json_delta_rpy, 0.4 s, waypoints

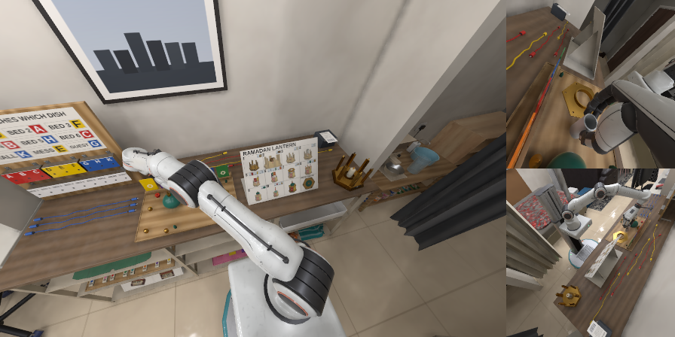R 569 329 862, -7 -4 -100, -35 -94 6, 34, tips 22 37 176, 34 93 178, 9 93 178, -14 57 90, -30 56 80. Base. Head -15 48. Camera 18 138 1596, 65 -17 -74, -26 -97 0

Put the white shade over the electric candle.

{"arm": {"position": {"x": 0.2, "y": -4.0, "z": 20.2}, "grip": 0.14, "thumb": {"thumb_x": 1.0, "thumb_y": 12.7, "thumb_z": -1.9}, "index": {"index_x": -0.9, "index_y": -6.3, "index_z": -1.7}, "middle": {"middle_x": -0.1, "middle_y": -6.2, "middle_z": -1.9}, "ring": {"ring_x": 0.1, "ring_y": 1.0, "ring_z": -5.4}, "little": {"little_x": 0.7, "little_y": 1.3, "little_z": -4.3}}, "head": {"pan": -0.1, "tilt": 0.0}}
